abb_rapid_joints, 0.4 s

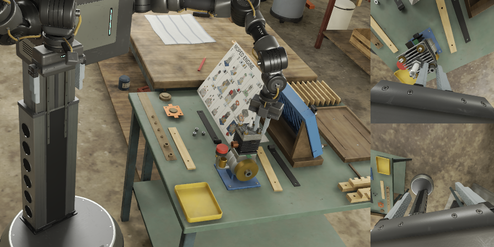R joints -29 146 45 97 -83 47 136, 477 -352 1391, 0 0 -100, 0 -100 0, 110. L joints 101 37 -126 71 -65 17 -124, 604 417 1046, 0 1 -100, 93 36 0, 21. Torso joints 888. Base. Camera 1392 -956 2086, -52 63 -57, 69 71 15
T_ROB_R: MoveAbsJ [-28.8,146.4,45.4,97.1,-83.0,46.5,136.4], vmax, fine, tool0;
T_ROB_R: g_MoveTo 110.0;
T_ROB_L: MoveAbsJ [100.7,37.1,-125.7,70.7,-64.9,17.1,-124.1], vmax, fine, tool0;
T_ROB_L: g_MoveTo 20.9;
Set_torso [887.8];
Set_base [0.0,0.0,0.0];

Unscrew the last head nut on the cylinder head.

T_ROB_R: MoveAbsJ [-28.8,146.4,45.4,97.2,-82.9,46.4,136.5], vmax, fine, tool0;
T_ROB_L: MoveAbsJ [100.6,37.1,-125.7,70.6,-64.9,17.2,-130.6], vmax, fine, tool0;
T_ROB_L: g_MoveTo 0.0;
Set_base [0.1,0.0,0.0];
